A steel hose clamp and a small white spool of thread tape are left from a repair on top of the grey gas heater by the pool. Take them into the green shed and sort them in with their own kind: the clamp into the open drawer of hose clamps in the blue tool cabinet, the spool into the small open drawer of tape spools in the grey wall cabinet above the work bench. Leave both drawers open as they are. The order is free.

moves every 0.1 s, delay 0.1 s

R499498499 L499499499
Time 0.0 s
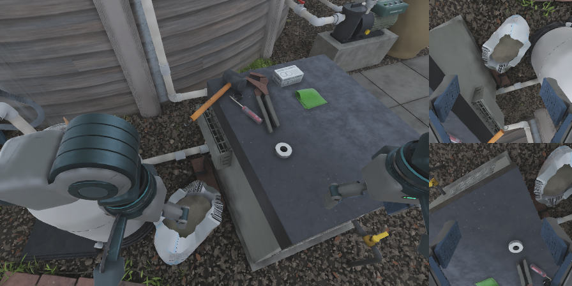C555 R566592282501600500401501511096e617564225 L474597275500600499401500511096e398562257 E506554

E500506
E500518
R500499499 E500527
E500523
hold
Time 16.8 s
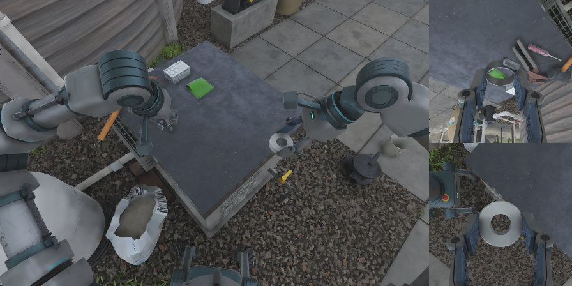C560 R542607314456590505507498600051e623590262 L470607329504593536401500510034e396586291 E506560

R499477499e495482501 L499477499e504483499
R499477499e495482501 L499477500e504483499
R500477500e495484502 L500478500499500500500e505485500
R500481500499501500500e496486502 L500481500e505487501
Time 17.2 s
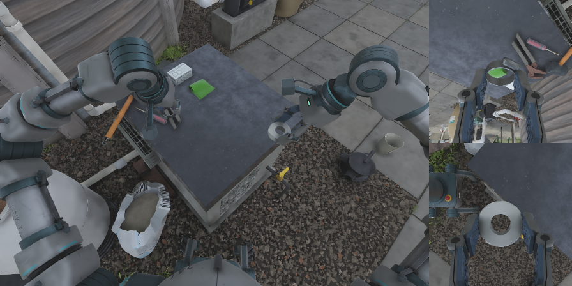C560 R543608323456590505507498600051e623593271 L471608338504593535401500510034e398589298 E506560

R500480500e496486502 L500480499e504487501
R500478499500500500500e495485502 L500479499e504486501
R499479499e496486502 L500479499e505486501
R499483499e496489503 L499483500e504489501
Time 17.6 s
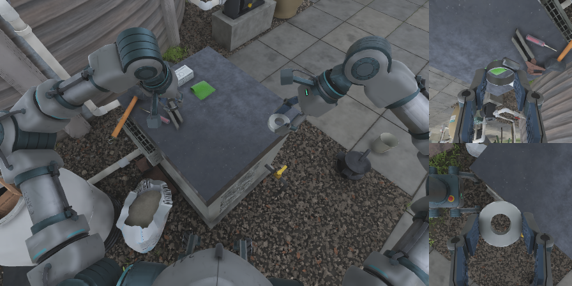C560 R544610330456590504507499600051e622596278 L472610346504594535401500510034e400592305 E506560

R500488500e496493503 L499488500e504495503
R500493500499500500500e497500504 L500493500500500500500e504502504
R500497500e497504505 Le505504504
hold
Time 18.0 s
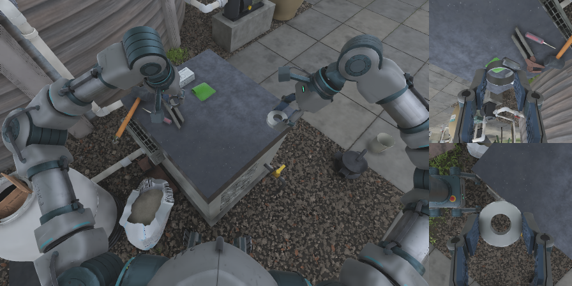C560 R544612335456590503507500600051e621599283 L472612350504594535401500510034e401596310 E506560

L500498499
L499497498500500500500
hold
E497499
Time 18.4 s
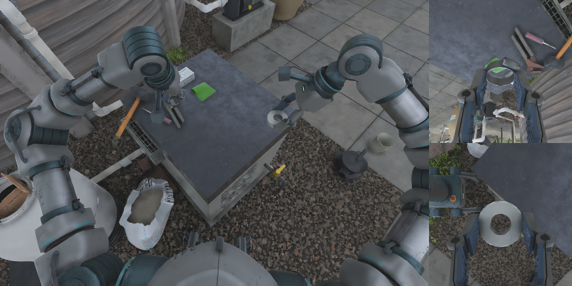C560 R544612335456590503507500600051e621599283 L472612350504594534401500510034e402596310 E506560

E484497
L500499499 E462492
E436486
E408480
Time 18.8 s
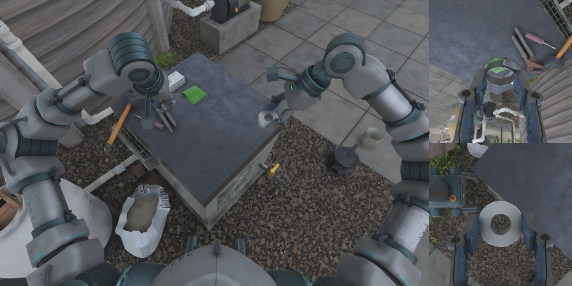C559 R535613338456590499498500600051e616600293 L462612347501594534400500501034e395596301 E501559

E383475
E361471
E345467
E332464
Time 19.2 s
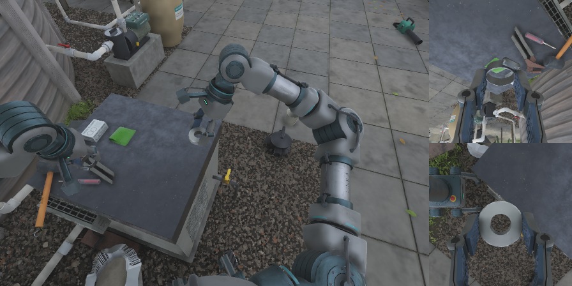C553 R480614339462590478450500587051e573601339 L412614312484594530412500453034e376598239 E472553

E325462
E324462
E328463
E337465
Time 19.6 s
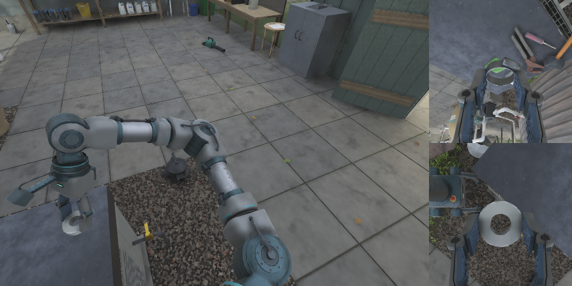C544 R412618294487590458404500530051e480605357 L381618227467594511467500405034e404602149 E429544

E352469
E372473
E396478
L501498500 E423483
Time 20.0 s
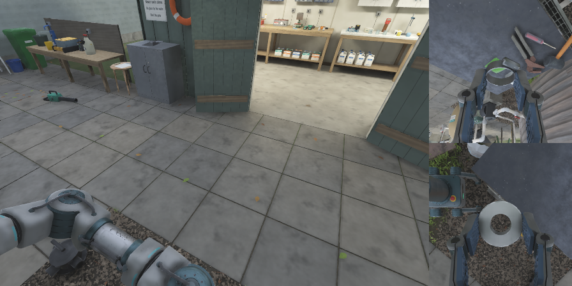C536 R391621228514590459405500468051e409608318 L405620155467594490529500404034e469605106 E393536

E452489
hold
hold
hold
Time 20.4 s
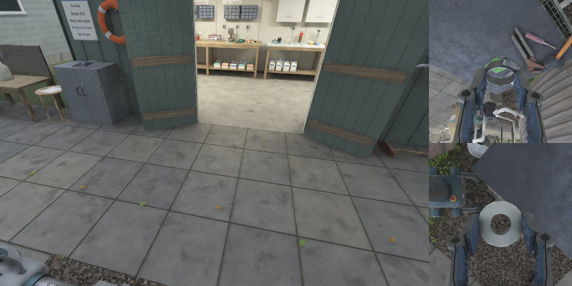C533 R394622204523590463414500448051e392609296 L423621136470594483549500413034e496606101 E381533

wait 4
E507501
E524502
E549504
E578506
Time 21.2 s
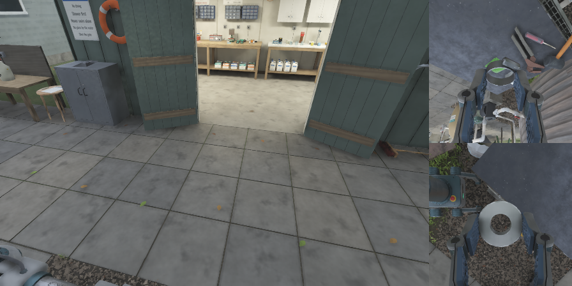C533 R393622207522590462413500450051e393609299 L420621138469594484547500412034e493606102 E382533

E605508
E629510
E648511
E663512
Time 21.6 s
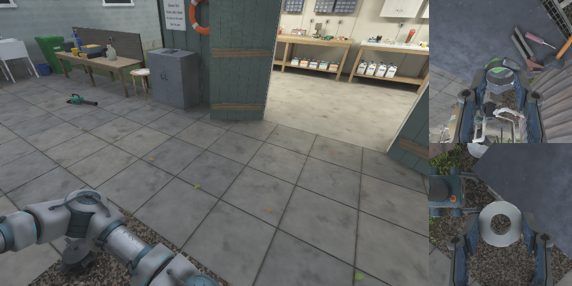C535 R393621250505590457401500488051e429608335 L392621176466594497509500400034e445605115 E405535

E671513
E673513
E671513
E662513
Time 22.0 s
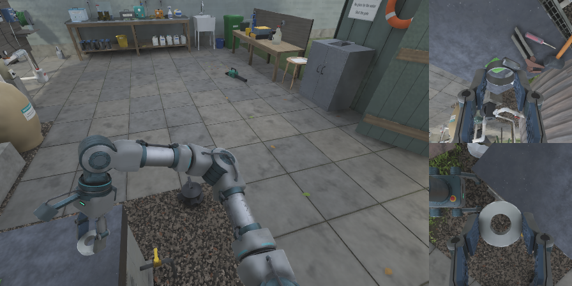C538 R435620316475590464417500556051e518607356 L385619262472594520441500419034e384604181 E446538

E648511
E628510
E604508
E577506
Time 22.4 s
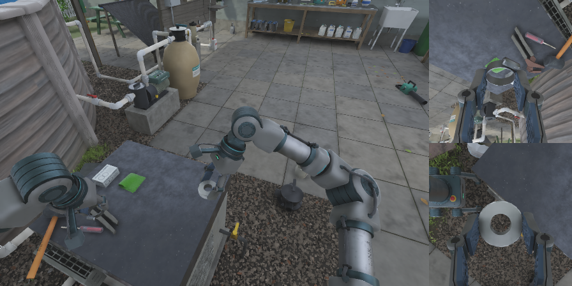C541 R504619339458590487470500595051e594606319 L431618326491594533404500473034e380602263 E484541

E547504
hold
hold
hold
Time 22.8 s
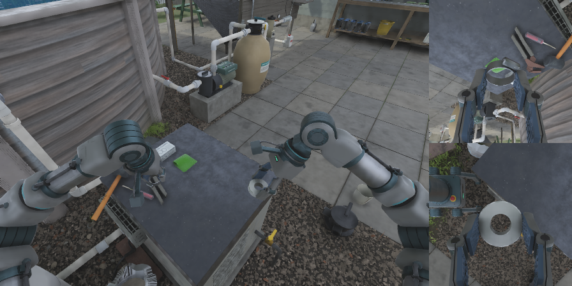C543 R533618334456590498496500600051e615605292 L459618342500594535400500499034e394602294 E500542

hold
hold
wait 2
B496497495
B489491484
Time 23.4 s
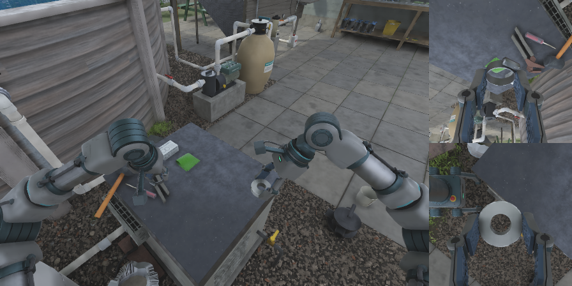C543 R534618334456590499497500600051e615605291 L460618342500594535400500500034e394602295 E500542

B479484471
B469478459
B461473448
B455469439
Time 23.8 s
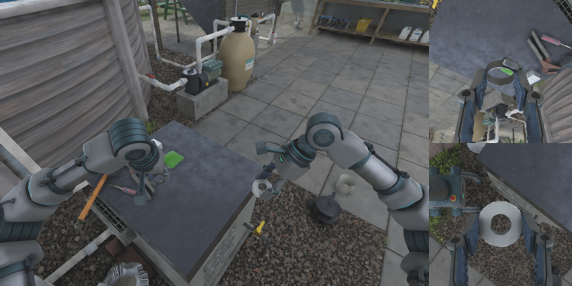C543 R536618334457590498497500600051e616605294 L462618342501594534400501500034e395602295 E500542

B450466433
B445464428
B445465427
B446465428
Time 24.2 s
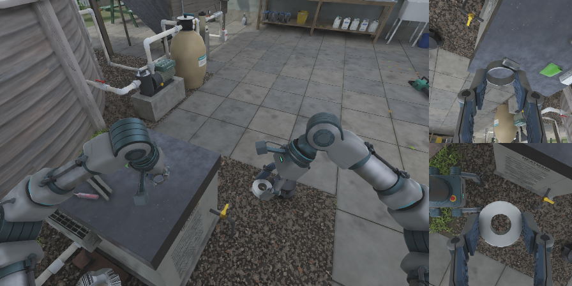C543 R534618334456590499497500600051e611605295 L461618342500594534400500500034e390602295 E500542

B447466430
B452469436
B459473445
B467477454
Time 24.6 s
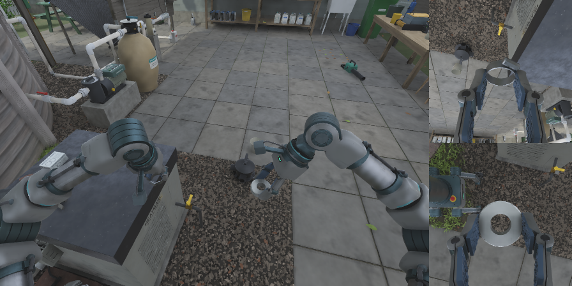C543 R533618334456590499497500600051e610605296 L459617342499594535400499500034e389602296 E500542

B475483466
B485489479
hold
B503499497
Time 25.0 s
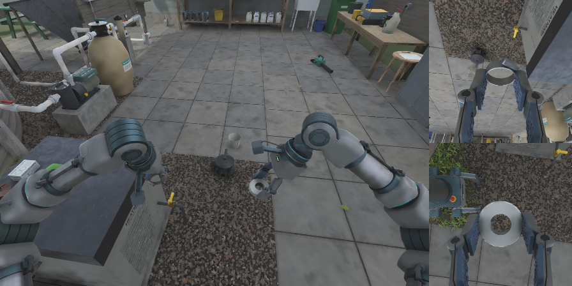C543 R532618335456590499497500600051e611605293 L458618343500594535400500500034e390602296 E500542

B508500496
B511499493
B515498490
B520497487
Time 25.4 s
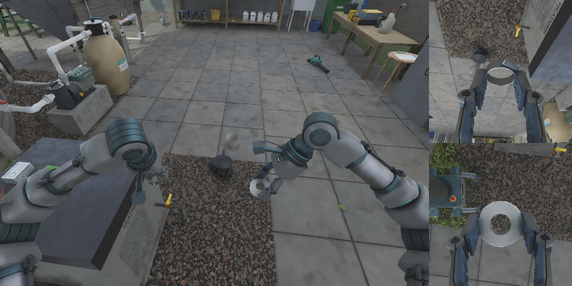C543 R534618334457590499497500600051e615605291 L460618342501594534400501500034e394602294 E500542

B524497483
B528496480
B532496477
B535496475
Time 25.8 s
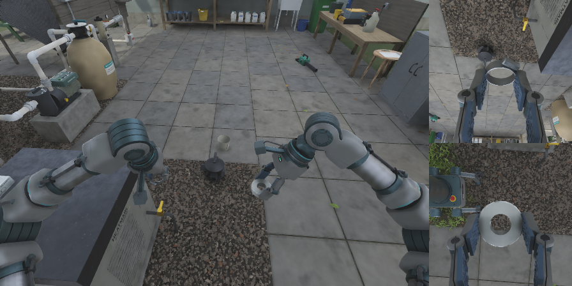C543 R534618334456590499497500600051e615605290 L460618342500594535400500500034e394602293 E500542

B539496472
B543495469
B546495467
B550494465
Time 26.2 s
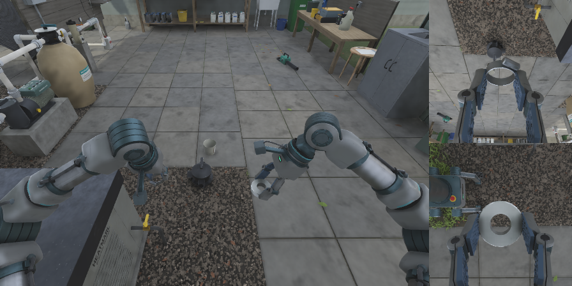C543 R534618334456590499497500600051e615605290 L460618342500594535400500500034e394602292 E500542

B554493462
B556492460
B559491457
B562491455
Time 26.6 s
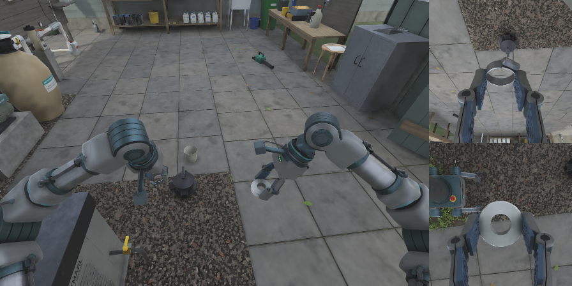C543 R534618334456590499497500600051e615605290 L461618342500594535400500500034e394602291 E500542

B563491455
B566491452
B567491451
B569490450
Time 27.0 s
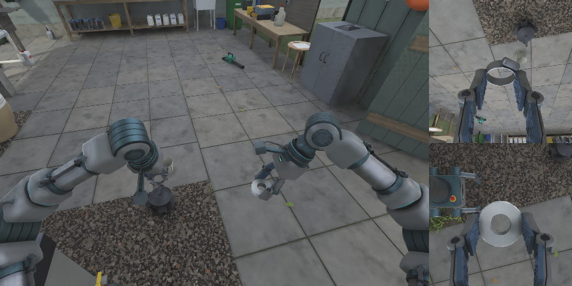C543 R534618334456590499497500600051e614605289 L461618342500594534400500500034e394602290 E500542

B572489449
B573489448
B574489447
B574489447
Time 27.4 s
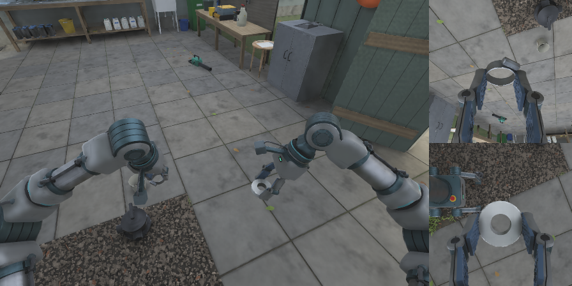C543 R534618334456590499497500600051e615605289 L461618342500594534400500500034e394602289 E500542

B575489446
B576489445
B576489445
B576489445
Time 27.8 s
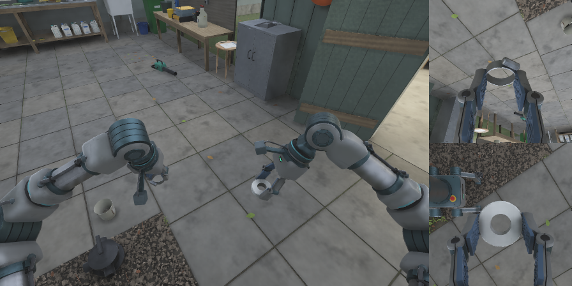C543 R534618334456590499497500600051e615605289 L461618342500594534400500500034e394602289 E500542

B575489446
B574489447
B573489447
B573489448
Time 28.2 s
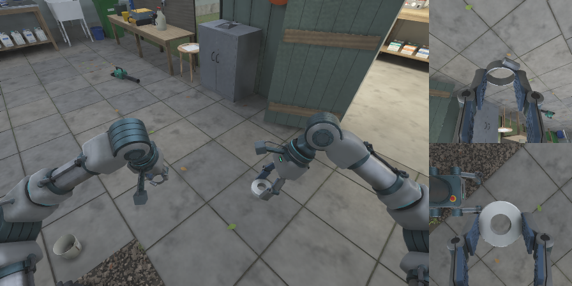C543 R534618334456590499497500600051e615605289 L461618342500594534400500500034e394602289 E500542

B570490450
B570490450
B567490451
B566490453
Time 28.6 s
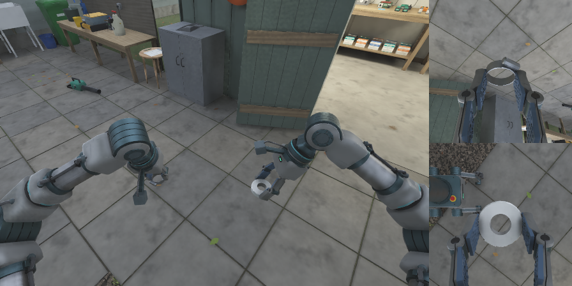C543 R534618334456590499497500600051e614605289 L461618342500594534400500500034e394602289 E500542

B562491455
B560492456
B557492459
B556492460
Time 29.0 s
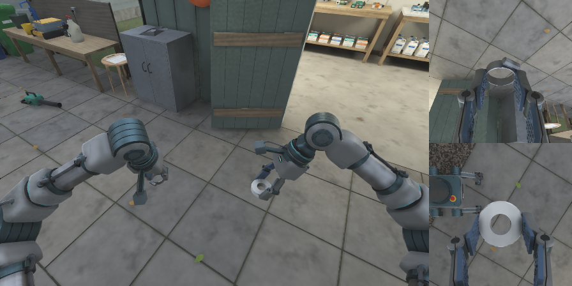C543 R534618334456590499497500600051e614605289 L460618342500594534400500500034e393602290 E500542

B552493463
B548494465
B545494468
B541495470
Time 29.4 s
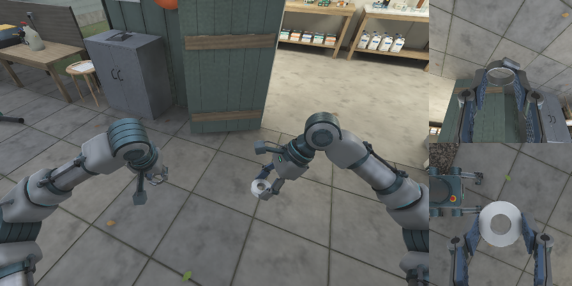C543 R534618334456590498497500600051e614605289 L460618342500594534400500500034e393602291 E500542

B538495472
B534496476
B530497479
B526497481
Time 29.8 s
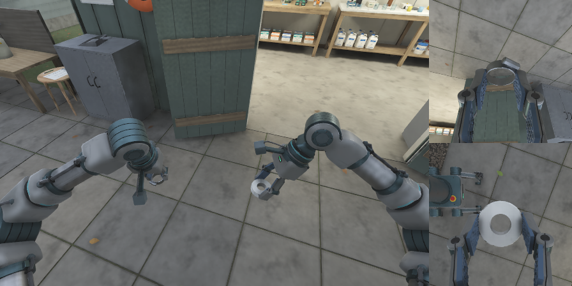C543 R534618334456590499497500600051e614605289 L460618342500594534400500500034e394602292 E500542

B522497484
B518498487
B513499490
B509499493
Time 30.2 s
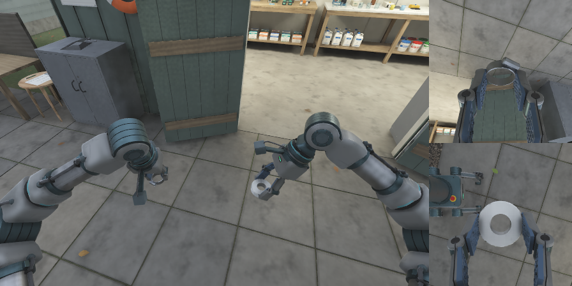C543 R534618334456590499497500600051e615605290 L460618342500594534400500500034e394602294 E500542

B505500497
hold
hold
hold
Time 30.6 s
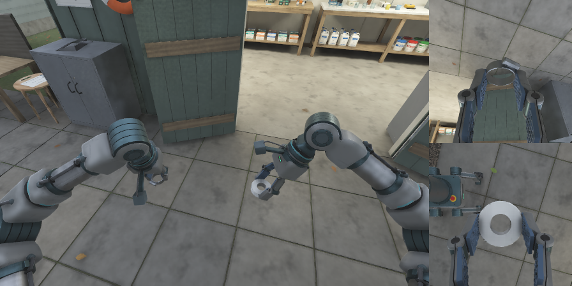C543 R534618334456590499497500600051e615605290 L460618342500594535400500500034e394602295 E500542

hold
hold
B500499499
B503494489
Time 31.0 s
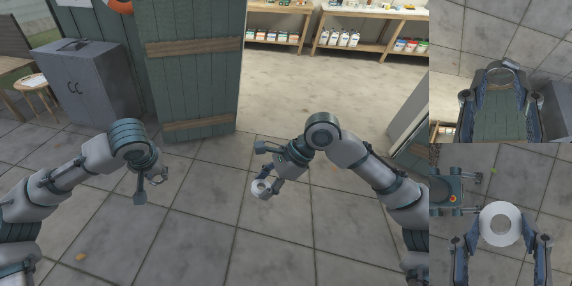C543 R534618334456590499497500600051e615605291 L460618342500594535400500500034e394602295 E500542

B507485472
B511475455
B513470446
B513470447
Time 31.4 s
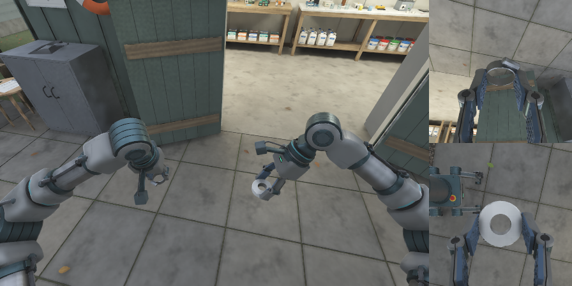C543 R536618334457590499497500600051e617605292 L463618342501594535400501500034e396602293 E500542

B510477459
B506488477
hold
B503503499
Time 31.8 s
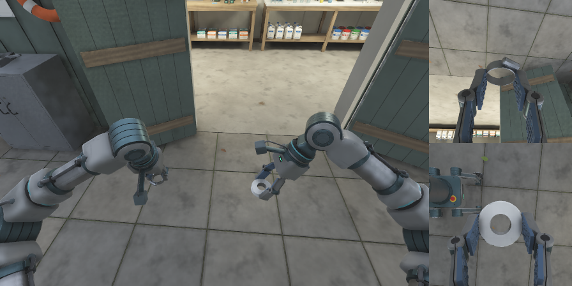C543 R532618334455589499497500600051e610605290 L459617342498594534400498500034e389602295 E500542

B507504499
B511502498
B514500497
B518499496
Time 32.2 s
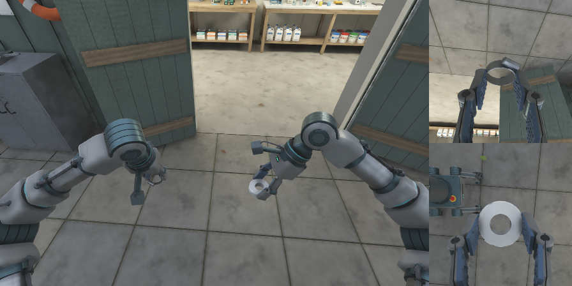C543 R533618334457590499497500600051e616605291 L460618342501594534400501500034e395603294 E500542

B523499495
B526500494
B529502494
B533504493
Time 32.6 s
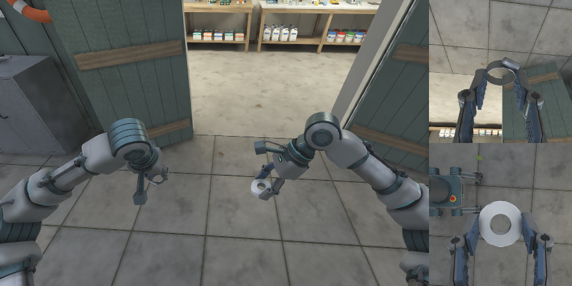C543 R534618334456590499497500600051e615605290 L460618342500594535400500500034e394602294 E500542

B537504492
B539504491
B542503490
B545503490
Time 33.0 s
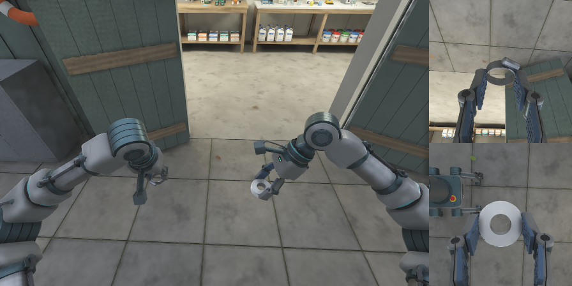C543 R534618334456590499497500600051e615605289 L460618342500594535400500500034e394602293 E500542

B549503489
B551503489
B554503488
B556504487
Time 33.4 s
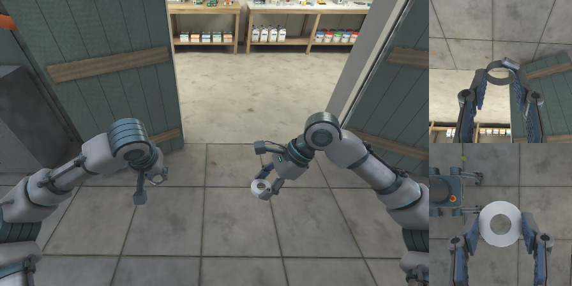C543 R534618334456590499497500600051e615605288 L460618342500594535400500500034e394602292 E500542

B558504487
B562504486
B563504486
B565504485
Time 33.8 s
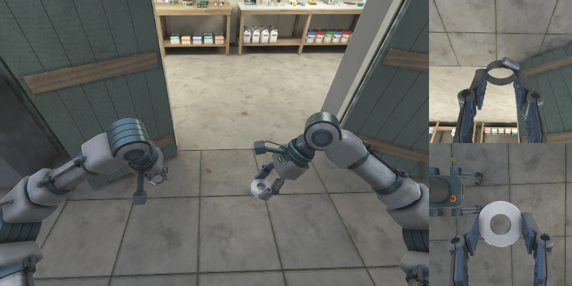C543 R534618334456590499497500600051e615605288 L460618342500594535400500500034e394602292 E500542

B567504485
B569504484
B571505484
B573505484
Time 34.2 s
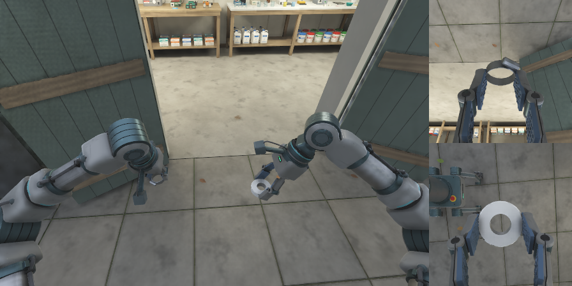C543 R534618334456590499497500600051e615605288 L460618342500594535400500500034e394602291 E500542

B573505484
B573504483
B575504483
B576505483
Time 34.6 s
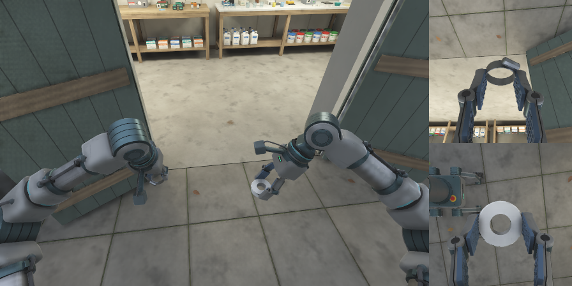C543 R534618334456590499497500600051e616605287 L460618342500594534400500500034e395602291 E500542

B576505483
B577505483
B578505483
B577505482
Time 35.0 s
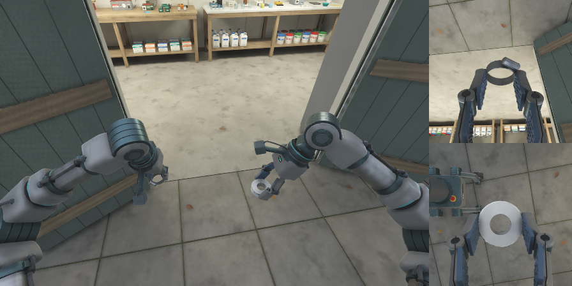C543 R534618334456590499497500600051e615605287 L460618342500594535400500500034e395602291 E500542

B575504482
B575504483
B576505483
B575505483
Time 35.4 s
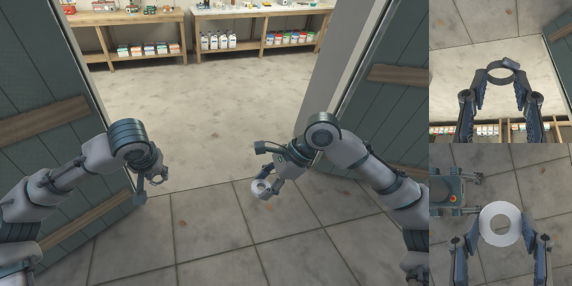C543 R534618334456590499497500600051e615605287 L460618342500594535400500500034e395602291 E500542

B575505483
B573504484
B573504484
B571504484
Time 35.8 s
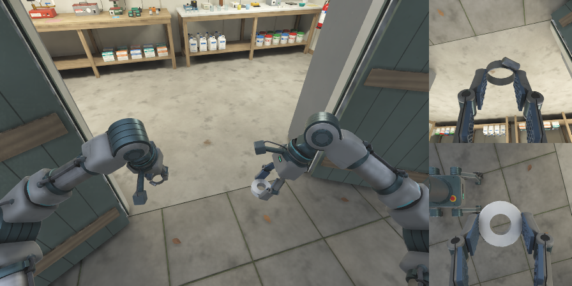C543 R534618334456590499497500600051e616605287 L460618342500594534400500500034e395602291 E500542

B568505484
B566505485
B565504486
B563504486
